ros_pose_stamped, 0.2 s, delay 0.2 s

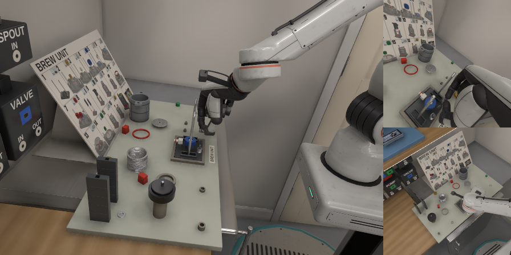R 519 24 934, 12 5 -99, 36 -93 0, 0, tips 25 51 154, 26 79 157, 9 64 89, -14 60 80, -31 59 72. Base. Camera 497 716 1342, 7 -86 -51, -98 -15 12
pose: {position: {x: 0.5193, y: 0.0241, z: 0.9340}, orientation: {x: -0.981, y: -0.185, z: -0.065, w: 0.012}}
gripper: {position: 0.0000}
thumb: {thumb_x: 0.0246, thumb_y: 0.0507, thumb_z: 0.1544}
index: {index_x: 0.0259, index_y: 0.0790, index_z: 0.1569}
middle: {middle_x: 0.0093, middle_y: 0.0643, middle_z: 0.0894}
ring: {ring_x: -0.0138, ring_y: 0.0601, ring_z: 0.0797}
little: {little_x: -0.0311, little_y: 0.0590, little_z: 0.0724}
base: {forward: 0.0000, left: 0.0000, turn_left: 0.000}

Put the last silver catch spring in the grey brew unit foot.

pose: {position: {x: 0.5189, y: 0.0249, z: 0.9132}, orientation: {x: -0.981, y: -0.184, z: -0.067, w: 0.011}}
thumb: {thumb_x: 0.0254, thumb_y: 0.0574, thumb_z: 0.1515}
index: {index_x: 0.0271, index_y: 0.0729, index_z: 0.1537}
middle: {middle_x: 0.0093, middle_y: 0.0644, middle_z: 0.0894}
ring: {ring_x: -0.0140, ring_y: 0.0604, ring_z: 0.0795}
little: {little_x: -0.0306, little_y: 0.0590, little_z: 0.0724}
base: {forward: 0.0000, left: -0.0001, turn_left: 0.000}
